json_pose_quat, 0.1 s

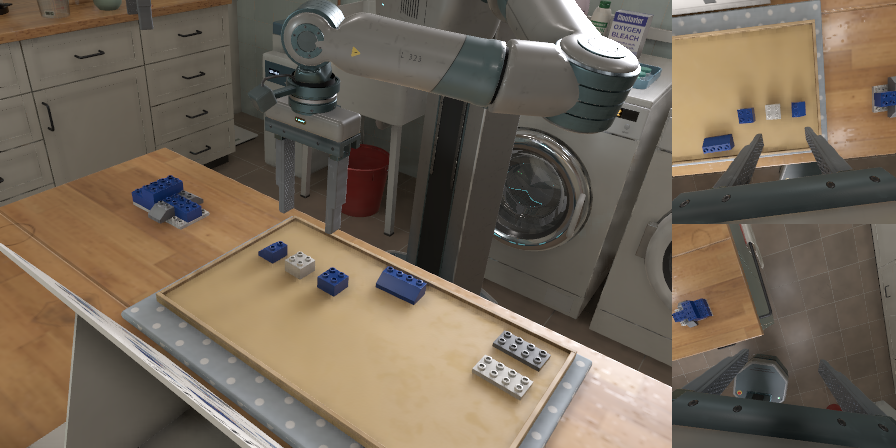R 654 -150 1114, 0 0 -100, 0 -100 0, 128. L 543 445 954, 1 0 -100, 45 -89 1, 76. Base. Camera 848 1099 1390, -40 -75 -53, -89 45 4
{"right": {"position": [0.654, -0.150, 1.114], "rotation": [0.001, -1.000, 0.000, 0.000], "gripper": 0.128}, "left": {"position": [0.543, 0.445, 0.954], "rotation": [0.002, 0.973, 0.231, 0.002], "gripper": 0.076}, "base": [0.000, 0.000, 0.000]}

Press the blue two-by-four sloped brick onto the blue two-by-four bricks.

{"left": {"position": [0.505, 0.507, 0.955], "rotation": [0.001, 0.973, 0.231, 0.000]}}
